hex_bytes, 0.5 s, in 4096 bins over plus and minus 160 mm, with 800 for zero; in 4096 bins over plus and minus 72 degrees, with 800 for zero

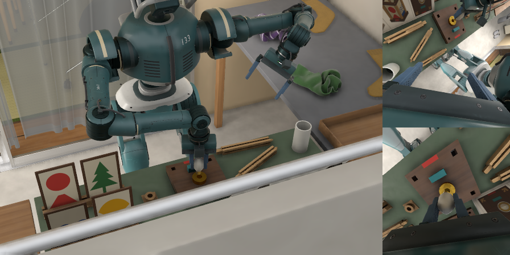R 25 1270 1250, 0 100 0, 100 0 3, 33. L 245 1089 1450, -49 86 -13, -82 -40 41, 110. Base. Camera 1378, 0 66 75, 100 0 0

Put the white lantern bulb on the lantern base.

80882383B8078007D0FFF800800800800800800000800800800
